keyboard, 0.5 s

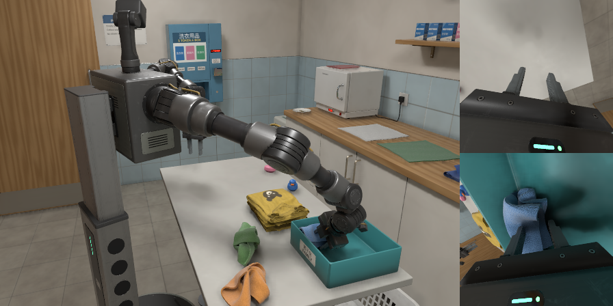R 296 696 1051, -20 76 61, 23 65 -73, 47. L -181 592 1671, 0 100 0, -92 0 40, 44. Base. Camera 1533, -1 34 94, 100 2 0

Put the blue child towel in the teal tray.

R> r8 w2 x27
